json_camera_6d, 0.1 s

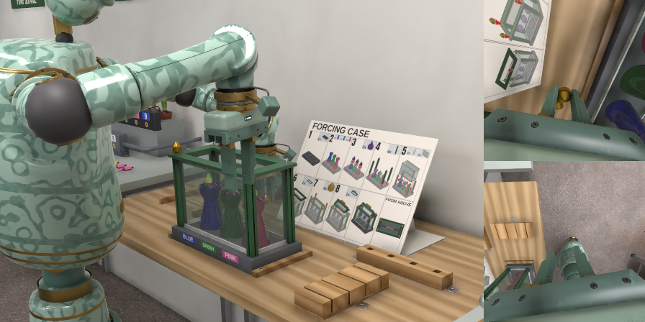R -3 32 1041, 5 97 24, -63 22 -75, 36. L 66 104 1699, 6 97 24, -77 20 -60, 24. Base. Camera 600, -5 -97 -24
{"right": {"position": [-0.003, 0.032, 1.041], "rotation": [0.778, 0.115, -0.618, -0.626, 0.221, -0.748], "gripper": 0.036}, "left": {"position": [0.066, 0.104, 1.699], "rotation": [0.630, 0.155, -0.761, -0.774, 0.196, -0.602], "gripper": 0.024}, "base": [0.000, 0.000, 0.000]}

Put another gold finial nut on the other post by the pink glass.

{"right": {"position": [-0.003, 0.032, 1.041], "rotation": [0.778, 0.115, -0.618, -0.626, 0.221, -0.748], "gripper": 0.036}, "left": {"position": [0.065, 0.053, 1.680], "rotation": [0.631, 0.158, -0.760, -0.774, 0.193, -0.602], "gripper": 0.019}, "base": [0.000, 0.000, 0.000]}
